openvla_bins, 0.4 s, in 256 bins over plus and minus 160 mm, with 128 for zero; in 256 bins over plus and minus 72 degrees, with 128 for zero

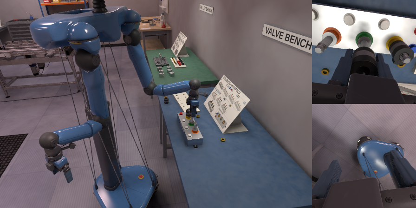R -459 349 1011, 3 85 52, -86 -24 44, 94. L 255 65 1433, 3 85 52, -7 -52 85, 42. Base. Camera 959, -3 -86 -52

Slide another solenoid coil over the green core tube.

128 128 128 128 128 128 255 129 147 140 128 128 128 86 128 128 128
